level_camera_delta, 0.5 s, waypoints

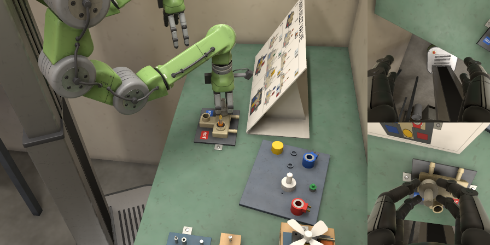R 52 848 952, 0 100 0, 1 0 -100, 28, tips 19 -23 146, 18 22 147, -18 22 146, -18 -22 147. L -90 718 1208, 0 100 0, 25 0 -97, 126, tips 18 74 147, 18 -74 147, -18 -74 147, -18 74 147. Base. Camera 908, -6 69 72, 100 9 0

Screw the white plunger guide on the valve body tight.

R500500500499492500493t500504500i500495500m500496500r500505500 L500500500500500500500
